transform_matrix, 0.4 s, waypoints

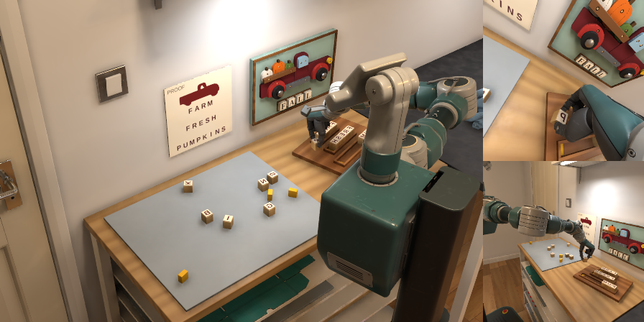R 461 -486 96, -8 2 -100, 87 -48 -8, 12, tips 15 27 124, 15 63 126, 6 45 62, -10 42 56, -22 42 51. Base. Camera -325 937 1220, 48 -64 -60, -80 -61 0
matrix: 0.482 0.873 -0.079 0.461 0.876 -0.482 0.024 -0.486 -0.017 -0.081 -0.997 0.096; gripper: 0.012; thumb: 0.015 0.027 0.124; index: 0.015 0.063 0.126; middle: 0.006 0.045 0.062; ring: -0.010 0.042 0.056; little: -0.022 0.042 0.051
base: 0.000 0.000 0.000

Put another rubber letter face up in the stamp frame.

matrix: 0.088 0.991 -0.105 0.400 0.996 -0.090 -0.013 -0.612 -0.022 -0.103 -0.994 0.093; gripper: 0.000; thumb: 0.016 0.042 0.120; index: 0.017 0.047 0.121; ring: -0.011 0.042 0.057; little: -0.021 0.041 0.051
